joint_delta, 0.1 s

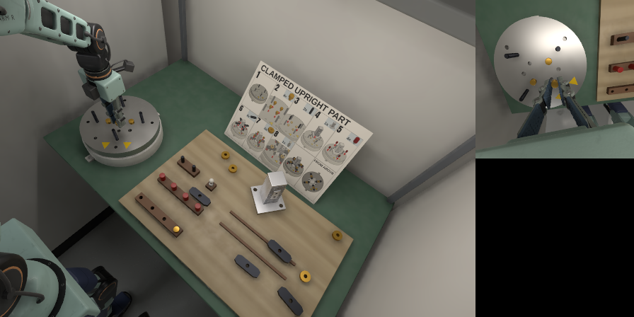R joints -35 35 2 98 -2 47 30, 446 304 138, 0 -1 -100, 13 -99 1, 16. Torso joints 441. Base. Camera 203 -291 821, 48 27 -83, 64 -76 12

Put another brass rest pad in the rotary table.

R493514502499501484508484 B500500500
